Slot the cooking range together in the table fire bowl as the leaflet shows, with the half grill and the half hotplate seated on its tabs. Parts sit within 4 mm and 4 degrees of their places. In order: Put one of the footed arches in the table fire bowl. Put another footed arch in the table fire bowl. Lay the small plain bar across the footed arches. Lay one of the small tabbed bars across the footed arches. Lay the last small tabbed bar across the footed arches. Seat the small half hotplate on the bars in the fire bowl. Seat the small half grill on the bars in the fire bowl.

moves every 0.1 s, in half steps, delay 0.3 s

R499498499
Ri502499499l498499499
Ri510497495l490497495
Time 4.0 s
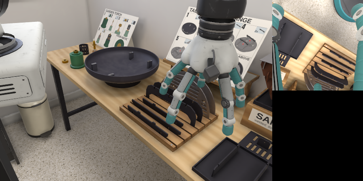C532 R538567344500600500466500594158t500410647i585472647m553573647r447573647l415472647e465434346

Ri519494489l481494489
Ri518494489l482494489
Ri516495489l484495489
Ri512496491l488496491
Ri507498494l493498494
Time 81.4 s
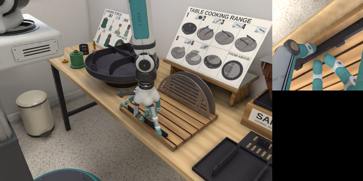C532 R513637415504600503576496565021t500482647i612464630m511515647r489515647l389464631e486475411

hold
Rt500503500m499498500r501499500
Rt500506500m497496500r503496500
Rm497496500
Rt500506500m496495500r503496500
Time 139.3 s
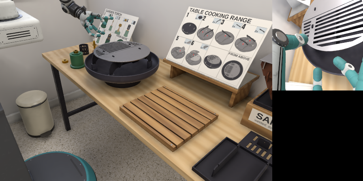C532 R451585559582545465460589521062t500461647i613464629m523531647r477531647l387463629e391479519

R499478501
R500494497
hold
hold
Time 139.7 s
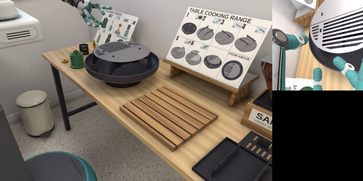C532 R449573561582547467458588522062t500461647i613464629m523531647r477531647l387463629e389468512

hold
hold
hold
hold
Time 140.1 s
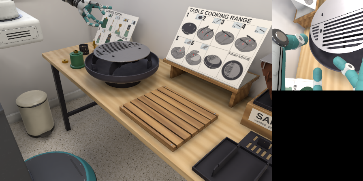C532 R449572561582547467458588522062t500461647i613464629m523531647r477531647l387463629e389468512

hold
hold
hold
hold
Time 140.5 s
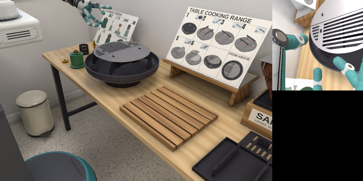C532 R449572561582547467458588522062t500461647i613464629m523531647r477531647l387463629e389468512

done
